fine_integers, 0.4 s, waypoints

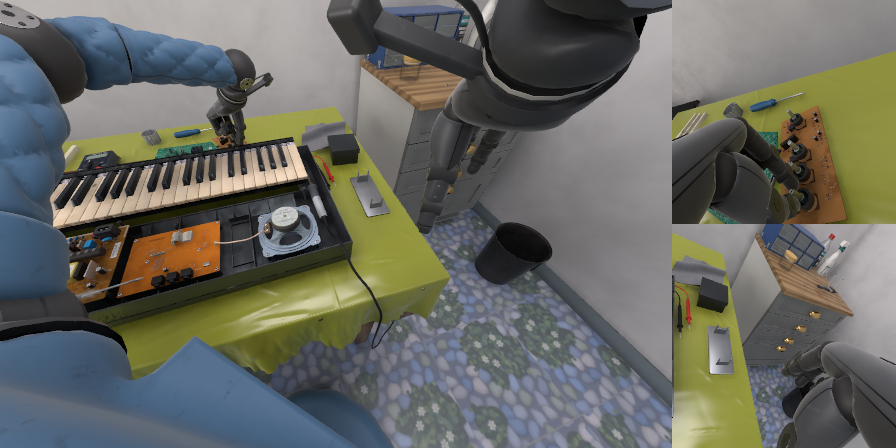R 456 22 223, 0 0 -100, 100 0 0, 96, tips 17 -13 122, 29 106 124, 6 107 125, -18 107 121. L 644 577 48, -1 1 -100, -3 -100 -1, 0, tips 16 -35 124, 24 -54 125, 6 -44 67, -13 -41 60. Camera 223 36 393, 58 29 -76, 45 -89 0
45647,2158,22258,-22213,-22216,47,9600,1682,-1268,12194,2905,10594,12350,560,10698,12462,-1797,10677,12109,64444,57739,4793,-31359,455,144,0,1584,-3514,12364,2411,-5424,12532,560,-4378,6700,-1334,-4121,5972

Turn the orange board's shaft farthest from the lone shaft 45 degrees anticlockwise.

45644,2148,22261,-22212,-22215,22,9600,1682,-1267,12195,2905,10593,12351,560,10697,12462,-1797,10676,12109,64384,57586,7728,-31366,450,116,1501,1634,-2276,12364,2529,-6820,12539,560,-4378,7204,-1334,-4021,6427
